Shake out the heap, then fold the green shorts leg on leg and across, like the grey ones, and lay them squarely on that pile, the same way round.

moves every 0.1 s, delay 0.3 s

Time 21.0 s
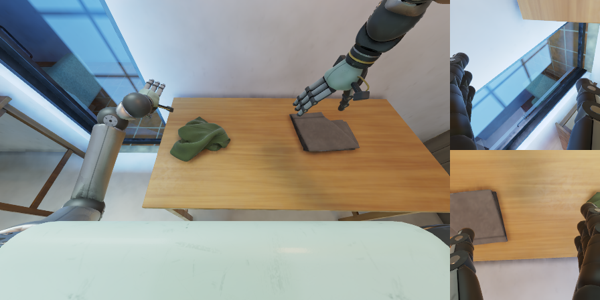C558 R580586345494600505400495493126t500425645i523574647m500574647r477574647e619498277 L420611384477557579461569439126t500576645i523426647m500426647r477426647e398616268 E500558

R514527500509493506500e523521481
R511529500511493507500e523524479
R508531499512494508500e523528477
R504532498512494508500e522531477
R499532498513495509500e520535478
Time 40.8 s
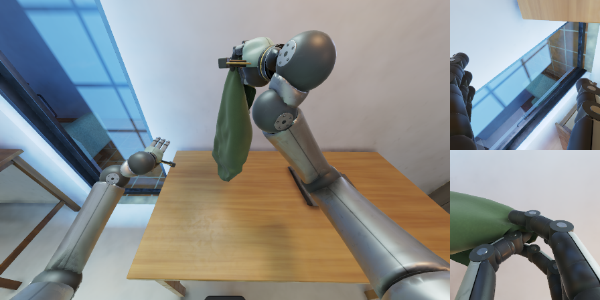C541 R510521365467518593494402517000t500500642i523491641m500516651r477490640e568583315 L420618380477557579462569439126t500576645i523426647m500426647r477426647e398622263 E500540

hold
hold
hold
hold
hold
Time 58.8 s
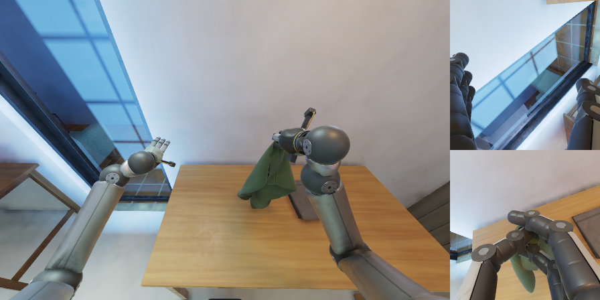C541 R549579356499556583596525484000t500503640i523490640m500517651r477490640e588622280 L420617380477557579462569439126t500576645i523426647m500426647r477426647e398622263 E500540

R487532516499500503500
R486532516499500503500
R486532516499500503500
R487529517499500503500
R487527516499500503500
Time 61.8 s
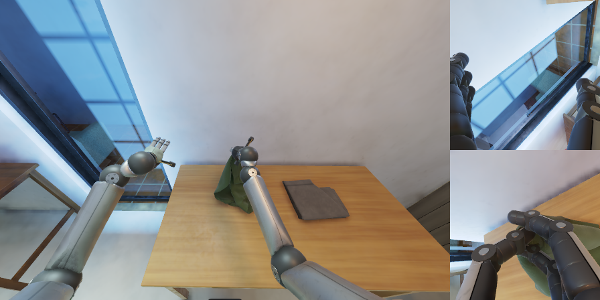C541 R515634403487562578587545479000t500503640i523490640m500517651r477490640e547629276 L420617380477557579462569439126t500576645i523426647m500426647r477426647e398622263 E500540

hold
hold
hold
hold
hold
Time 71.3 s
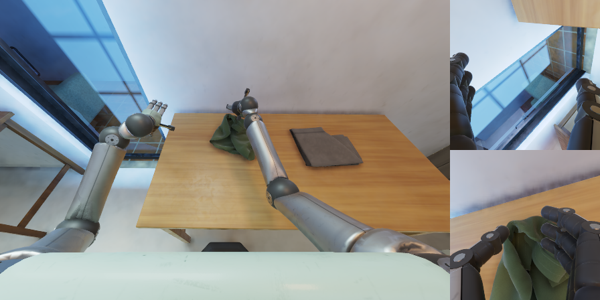C553 R515630422484565574597526498043t500469645i523530646m500530647r477529647e547614294 L420613382477557579462569439126t500576645i523426647m500426647r477426647e398618266 E500552

R513488491501487488500
R513490491501487489500
R513491491501487489500
R514490491501487488500
R515491490500487488500
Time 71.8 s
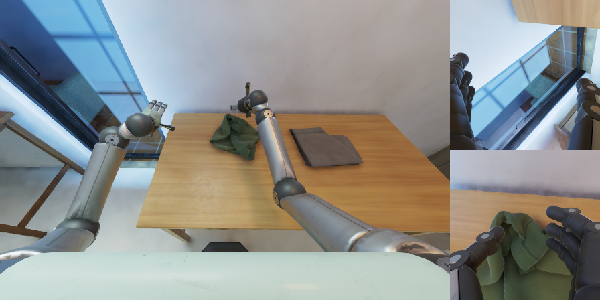C553 R521623418482568571597503522052t500464645i523534647m500534647r477534647e552615294 L420613382477557579462569439126t500576645i523426647m500426647r477426647e398618266 E500552

R515491490500487488500
R515492490501486488500
R515492490501486489500
R516493489500487489500
R517493489500487488500
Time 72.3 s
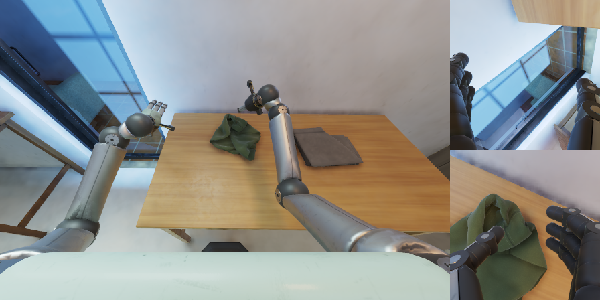C553 R528619414481571568589483543052t500464645i523534647m500534647r477534647e554615294 L420613382477557579462569439126t500576645i523426647m500426647r477426647e398618266 E500552

R517494489501487488500
R517494489501487488500e498493507
R518495489500487488500e497491508
R519495489500487488500
R519496488500487489500
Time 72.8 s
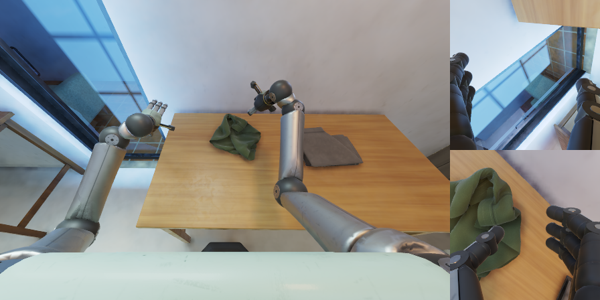C553 R537614408480574564566462565052t500464645i523534647m500534647r477534647e553614295 L420613382477557579462569439126t500576645i523426647m500426647r477426647e398618266 E500552

R520496487500487489500
R521496487501487488500
R521497487501487488500
R522498487500487488500
R523497487501487487500
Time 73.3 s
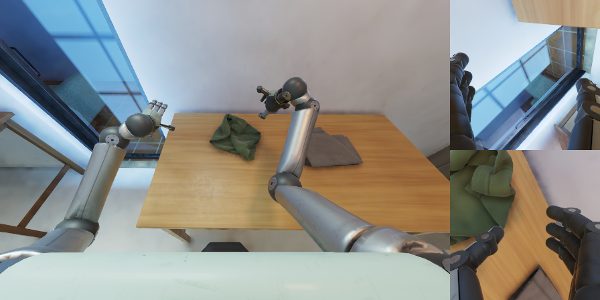C553 R548612402482578560538449577052t500464645i523534647m500534647r477534647e548610297 L420613382477557579462569439126t500576645i523426647m500426647r477426647e398618266 E500552

R523498486501487487500e492494504
R523498486500487488500e494496502
R525499486500487488500e497497501
R525500485501487488500e500499500
R519501488501491491500e502501500
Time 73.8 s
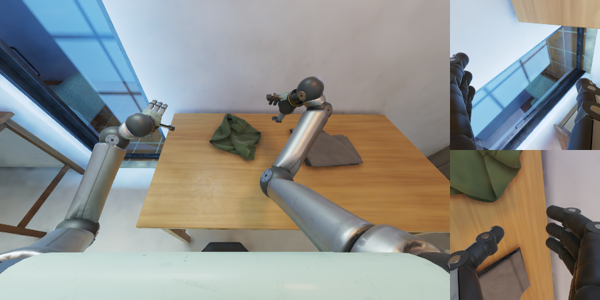C553 R560610395485580558505442581052t500464645i523534647m500534647r477534647e541606299 L420613382477557579462569439126t500576645i523426647m500426647r477426647e398618266 E500552

R509501494500496496500e503501501
hold
hold
hold
hold
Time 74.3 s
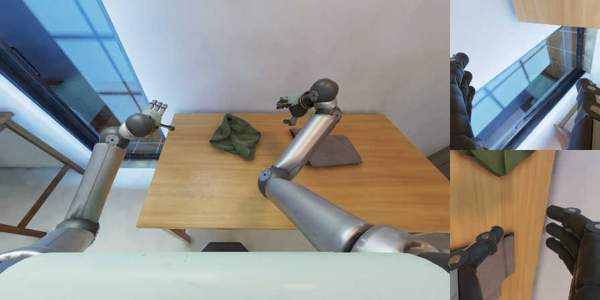C553 R569610390488582556484442580052t500464645i523534647m500534647r477534647e539606299 L420613382477557579462569439126t500576645i523426647m500426647r477426647e398618266 E500552

hold
R501500500
R500498501501501500500
R498496503e508505498
R497496505502502501500e511508495
R495495507504503501500e512510494
R492494508505503501500e514512493
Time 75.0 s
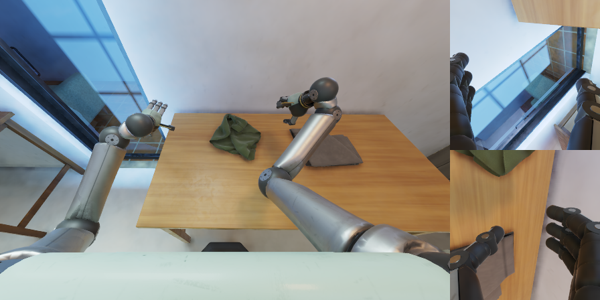C553 R569610390488582556484442580052t500464645i523534647m500534647r477534647e540606299 L420613382477557579462569439126t500576645i523426647m500426647r477426647e398618266 E500552

R489495509505503501500e516514491
R485497510506503501500e518515488
R480501510506503501500e520516486
R477505508507503500500e521516484
R474509506508503500500e521517482
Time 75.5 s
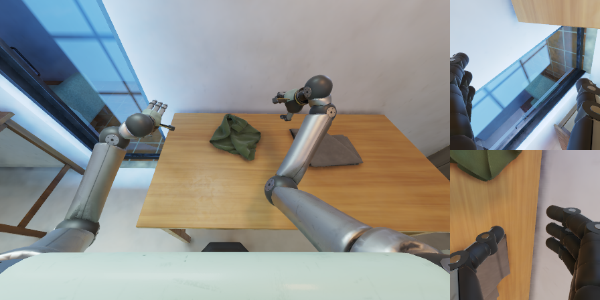C553 R565607395490578562489437577052t500464645i523534647m500534647r477534647e546612295 L420613382477557579462569439126t500576645i523426647m500426647r477426647e398618266 E500552

R471514503508502501500e520517481
R468520499507502501500e519516479
R468525495507501500500e519514478
R469529490507501500500e519513477
R471531485506501500500e518512477
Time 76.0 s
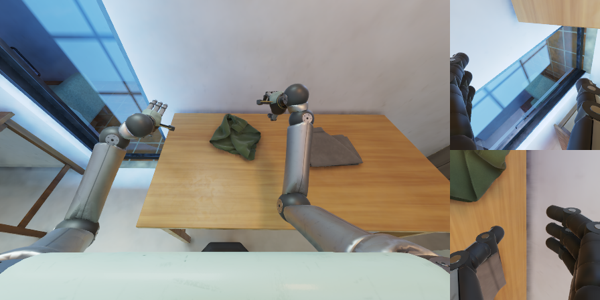C553 R551610400493569572494428569052t500464645i523534647m500534647r477534647e557622285 L420613382477557579462569439126t500576645i523426647m500426647r477426647e398618266 E500552

R473532482505501500500e516510479
R477532480504500501500e514508480
R481531478503500500500e512507481
R485528478503500500500
R488523481
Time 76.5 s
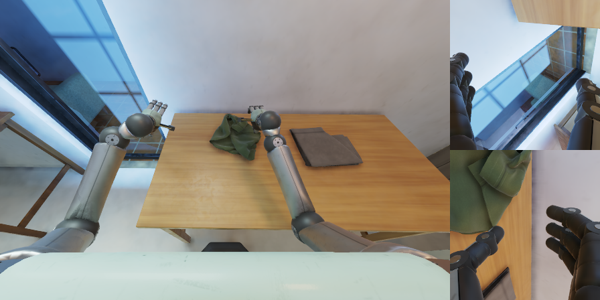C553 R536623395495562578495421562052t500464645i523534647m500534647r477534647e568629272 L420613383477557579462569439126t500576645i523426647m500426647r477426647e398618266 E500552

R492518484501501500500
R495511490501501500500
R498506494
hold
R500501499
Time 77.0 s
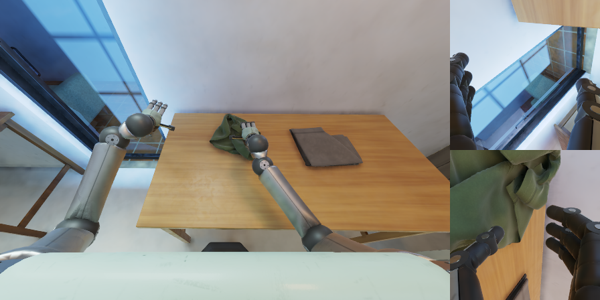C552 R526638384495558581496418558052t500464645i523534647m500534647r477534647e574632264 L420613383477557579462569439126t500576645i523426647m500426647r477426647e398618267 E500552

hold
hold
hold
R494504507499501500500t500501500i500499500m500498500r500499500
R488508515497503500500t500505500i500495500m500495500r500495500
R487510518496504500500t500508500i500492500m500491500r500492500
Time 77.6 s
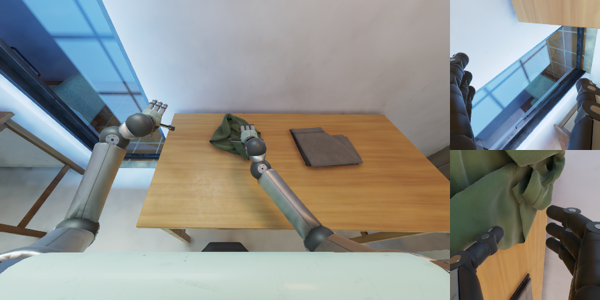C552 R525640383495558582496418558052t500464645i523534647m500534647r477534647e575632263 L420613383477557579462569439126t500576645i523426647m500426647r477426647e398618267 E500552

R487511517496504500500t500511500i500489500m500489500r500489500
R490511514497504500500t500512500i500489500m500489500r500488500
R491510512497504500500t500507498i500496499m500496499r500496499
R494510510496504501500t500501500i500499500m500499500r500499500
R496510509496503501500t500501500i500498500m500498500r500498500
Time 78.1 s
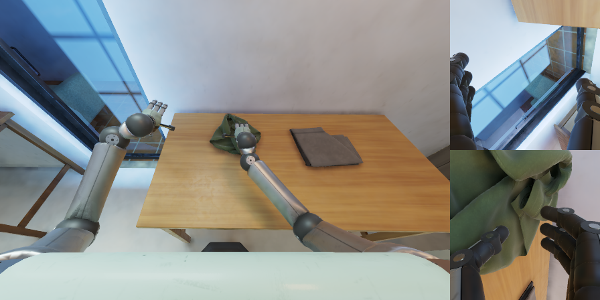C553 R519645391500562578500422562035t500472645i523526647m500525647r477526647e568629272 L420613383477557579462569439126t500576645i523426647m500426647r477426647e398618266 E500552

R498511506497502500500t500503500i500498500m500497500r500498500
R500510505t500513496i500493498m500493498r500493498
R500511503500501500500t500501500i500498500m500499500r500498500
R501511502t500503500i500498500m500497500r500498500
R501511502t500496502i500501501m500502501r500501501
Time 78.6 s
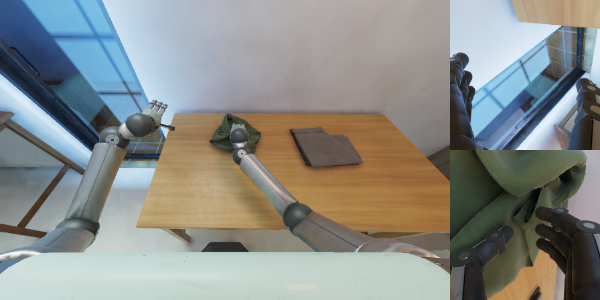C553 R516650396504567574503426567024t500478644i523521646m500520647r477521646e561626278 L420613382477557579462569439126t500576645i523426647m500426647r477426647e398618266 E500552

R501510501
R500506500
Rt500498501
R501501499t500498501
hold
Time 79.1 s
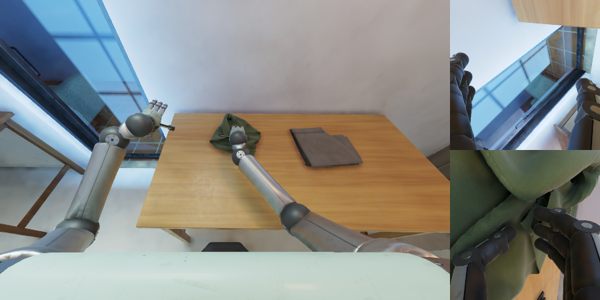C553 R516656398505567574504426567021t500480644i523519646m500519647r477519646e558626278 L420613383477557579462569439126t500576645i523426647m500426647r477426647e398618266 E500552

hold
R501502500
R501503501
R501504502
R501504502
R501504504
R501503506t500497501
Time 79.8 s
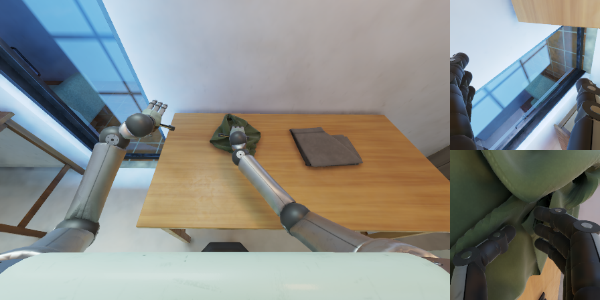C552 R516656398505567574504426567022t500479645i523519646m500519647r477519646e558626278 L420613383477557579462569439126t500576645i523426647m500426647r477426647e398618267 E500552

R501503507
R502503507t500496501
R502502507
R502502506t500495501
R502503506
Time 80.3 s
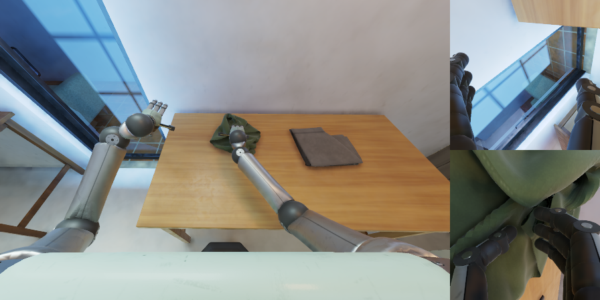C552 R516657401505567574504426567020t500481644i523519646m500519647r477519646e557625280 L420613383477557579462569439126t500576645i523426647m500426647r477426647e398618267 E500552

R502503506
R501502505t500495502
hold
Rt500495502
R502503500
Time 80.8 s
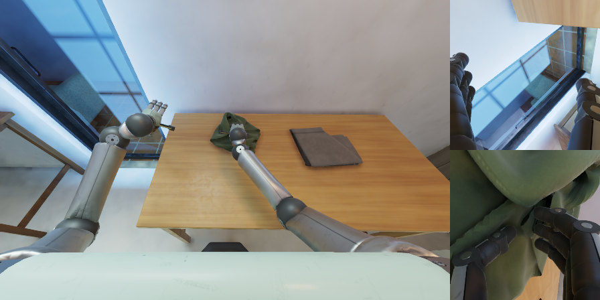C552 R516657404505567574504426567021t500480644i523519646m500519647r477519646e555624282 L420613383477557579462569439126t500576645i523426647m500426647r477426647e398618267 E500552

hold
Rt500495501e508498504
Re516496508
Re518494509
R502502500t500494501i500501500m500501500r500501500e517493509
R503492498t500489501i500505500m500505500r500505500e515495507
R504479496t500485501i500508500m500508500r500508500e511497504
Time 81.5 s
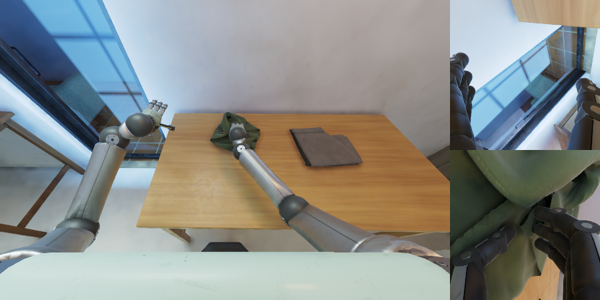C552 R516656405505567574504426567022t500479645i523519646m500519647r477519646e559623284 L421613383477557579462569439126t500576645i523426647m500426647r477426647e398618267 E500552

R504473494500499501500t500482500i500511500m500511500r500511500e509499501
R506474493500498501500t500489500i500512500m500512500r500512500e508500498
R508479491500496500500t500496499
R511481491500495500500r500505500
R515483491500495500500t500502500
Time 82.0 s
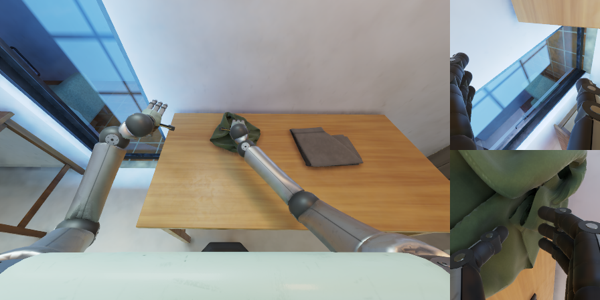C553 R517649403504567574504426567041t500467646i523526646m500526647r477526647e566621286 L420613382477557579462569439126t500576645i523426647m500426647r477426647e398618266 E500552

R518483491500495500500
R521485489500495500500t500501500
R524486488500495500500
R527487488500494500500
R529489488500494500500
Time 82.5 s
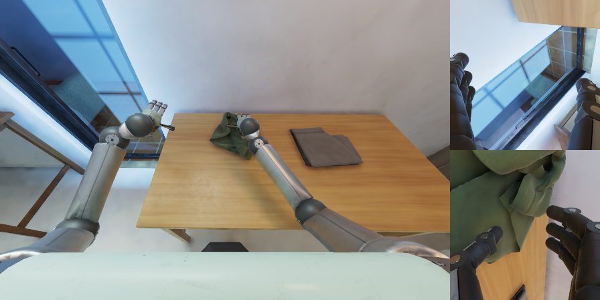C553 R524638398498567574498426567053t500463645i523534646m500534647r477534647e570624280 L420613382477557579462569439126t500576645i523426647m500426647r477426647e398618266 E500552

R533491487500495500500
R536492487500495500500
R539495486500495500500
R540497486500495500500e462498500
R527500489
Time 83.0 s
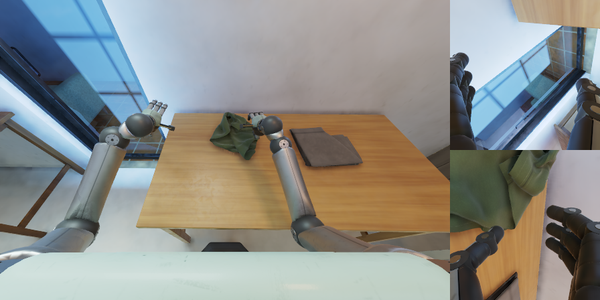C553 R539631392490567574491426566053t500464645i523534646m500534647r477534647e565631270 L420613383477557579462569439126t500576645i523426647m500426647r477426647e398618266 E500552

R511501495500499500500
hold
hold
hold
hold
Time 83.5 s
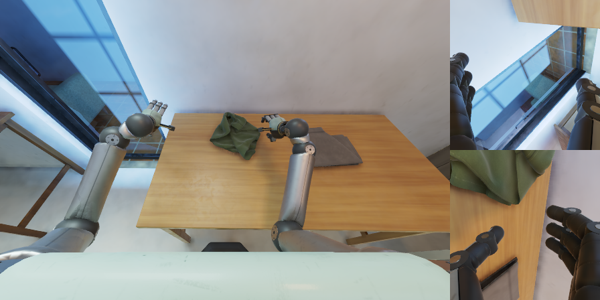C552 R554630387485567573486425565053t500464645i523534646m500534647r477534647e550631267 L420613383477557579462569439126t500576645i523426647m500426647r477426647e398618267 E500552

L516505499500500498500t500497500i500503500m500503500r500503500
L531509499500500495500t500494500i500506500m500506500r500506500
L537511500501501494500t500491500i500509500m500509500r500509500
L538511500501501494500t500489500i500510500m500510500r500510500
L537511499501501494500t500490500i500511500m500511500r500511500
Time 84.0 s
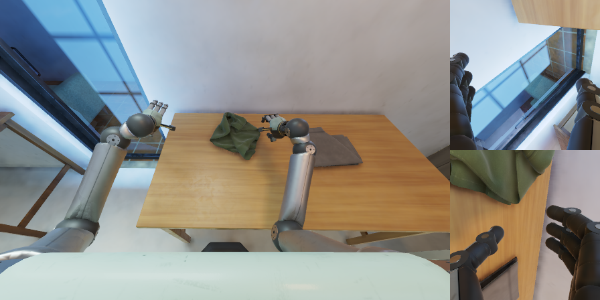C552 R554630387485567573486426565053t500464645i523534646m500534647r477534647e550631268 L421613383477557579462569439126t500576645i523426647m500426647r477426647e398618267 E500552

L537511499500501494500t500492500i500511500m500511500r500511500
L537511500500501494500t500494500i500511500m500511500r500511500
L537511500501501494500t500494500i500511500m500511500r500511500
L537511499501501493500t500494500i500511500m500511500r500511500
L537511499501502493500t500493499i500511500m500511500r500511500
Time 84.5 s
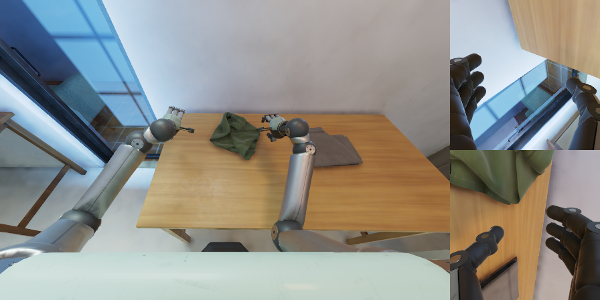C553 R554630387485567573486426565053t500464645i523534646m500534647r477534647e550631268 L443620383485559580470574440102t500561645i523442647m500442647r477442647e399616272 E500552

L537511499501502494500t500492499i500511500m500511500r500511500
L536511499500501494500t500491500i500510500m500510500r500510500
L537511499500501494500t500490500i500505500m500505500r500505500
L536511500501501494500t500489500i500504500m500504500r500504500
L537510500501501494500t500490500
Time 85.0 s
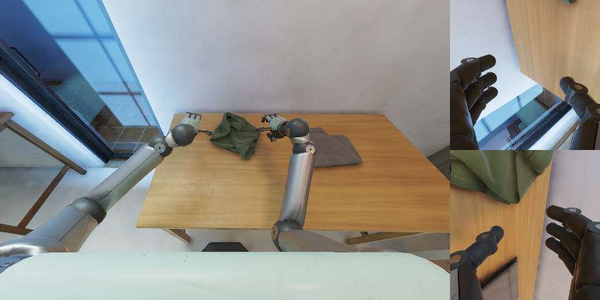C553 R554630387485567573486426565053t500464645i523534646m500534647r477534647e550631267 L463625384493559581478578441077t500553645i523458647m500458647r477458647e401613279 E500552

L536511499500501494500t500495500i500501500m500501500r500501500
L537511499500501494500t500495499i500505499m500505499r500505499
L536511499501501494500t500499500i500501500m500501500r500501500
L536511499501502494500t500496500
L534510499501501494500t500494500i500502500m500502500r500502500e518499510
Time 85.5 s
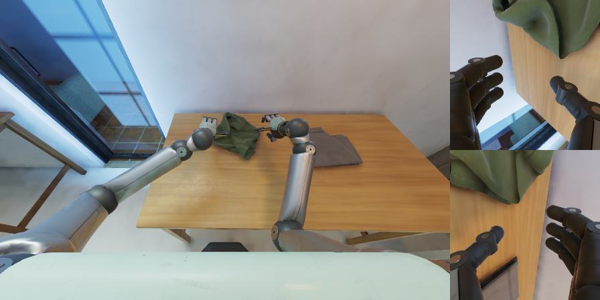C553 R554630387485567573486426565053t500464645i523534646m500534647r477534647e550631267 L483631384501559581486580442058t500540645i523465647m500465647r477465647e409611287 E500552

L521506499500500496500t500497500i500499500m500499500r500499500e512499507
Lt500499500e504500502
hold
hold
hold
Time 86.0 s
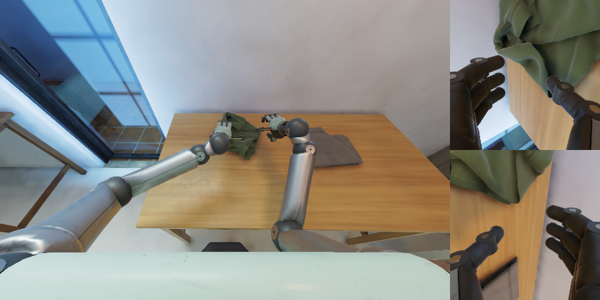C553 R554630387485567573486426565053t500464645i523534646m500534647r477534647e550631267 L500636384508558581494582443051t500536645i523467647m500467647r477467647e417610293 E500552

hold
L501501498
L501502498
hold
hold
hold
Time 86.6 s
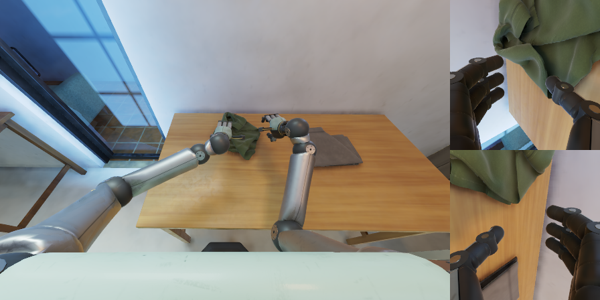C553 R554630387485567573486426565053t500464645i523534646m500534647r477534647e550631267 L500636384508558581494582443052t500536645i523466647m500466647r477466647e417610293 E500552

Le503505496
L500500499e507512491
Le511515487
L500500499501500500500e513516486
Le513515487
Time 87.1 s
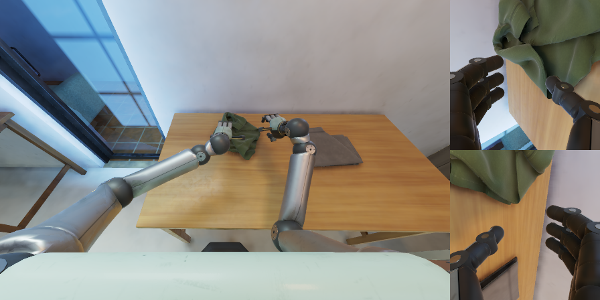C553 R554630387485567573486426565053t500464645i523534646m500534647r477534647e550631267 L500636384508558581494582443052t500536645i523466647m500466647r477466647e418611292 E500552

L494500497500500500500e509514487
L479493493498499500500e496511483
L465488488497499500500e487510478
L458486486497499501500e487512474
L459486486497499501500
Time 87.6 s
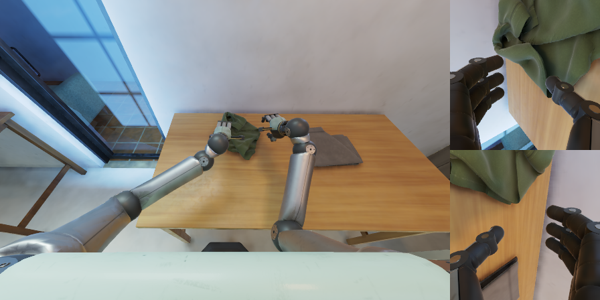C553 R554630387485567573486426565053t500464645i523534646m500534647r477534647e549631267 L498636383509558581494581442052t500536645i523466647m500466647r477466647e423619285 E500552

L460486487496498500500
L461486487496498500500
L461486487496499501500
L459486486496499501500
L459486486496498500500
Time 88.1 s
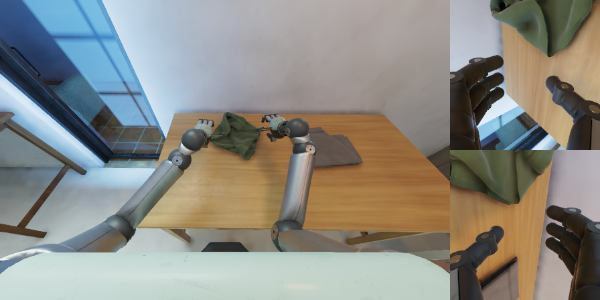C552 R554630387485567573486426565053t500464645i523534646m500534647r477534647e550631268 L479628377507563577494578437052t500536645i523466647m500466647r477466647e420627269 E500552

L460486487497498501500
L460485487497498501500
L465487489496498500500
L481493494
hold
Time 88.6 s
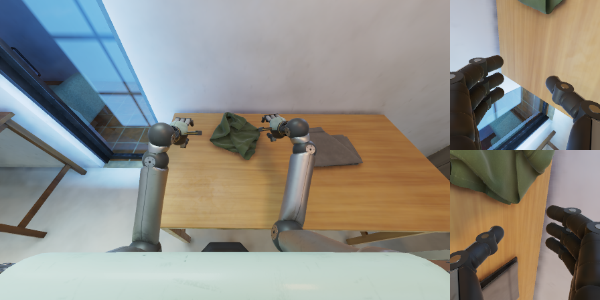C552 R554630387485567573486426565053t500464645i523534646m500534647r477534647e550631268 L454620369505569573495573432052t500536645i523466647m500466647r477466647e441635256 E500552

L500499500
hold
B502500500
B510500500
B523500500
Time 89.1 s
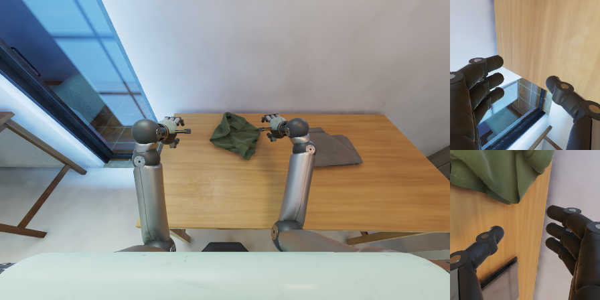C552 R554630387485567573486426565053t500464645i523534646m500534647r477534647e550631268 L447618367504571570496571429052t500536645i523466647m500466647r477466647e452635256 E500552

B536500500
B544500500
B544500500
B539500500
B528500500
